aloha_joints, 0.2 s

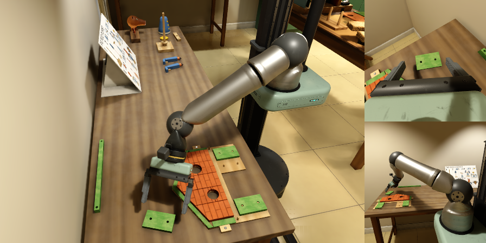R joints 32 65 -46 76 101 46 90, 515 -603 61, 59 -33 -73, -48 -88 1, 108. Torso joints 464. Base. Camera 926 -638 690, -76 16 -63, 21 98 0
[0.555, 1.142, -0.797, 1.318, 1.771, 0.796, 1.565, 0.98, 0.464, 0.000, 0.000, 0.000]

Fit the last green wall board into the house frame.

[0.624, 1.224, -0.779, 1.163, 1.761, 0.853, 1.559, 0.98, 0.463, 0.000, 0.000, 0.000]
